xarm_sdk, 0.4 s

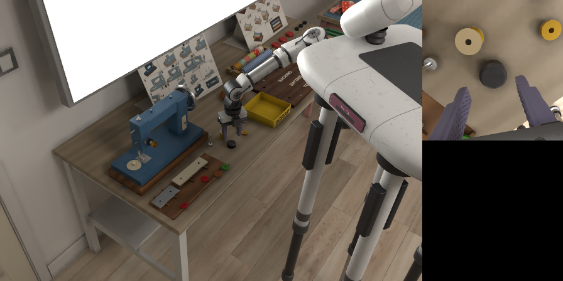R 601 204 63, -1 0 -100, 0 -100 0, 54. Base. Camera -644 831 1266, 69 -29 -66, -39 -92 0
arm.set_servo_cartesian([600.7, 204.1, 62.6, -179.9, 0.3, -0.1])
arm.set_gripper_position(415)
base.move(0.0, 0.0, 0.0)

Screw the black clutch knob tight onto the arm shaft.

arm.set_servo_cartesian([599.9, 203.3, 19.8, -179.9, 0.4, 0.0])
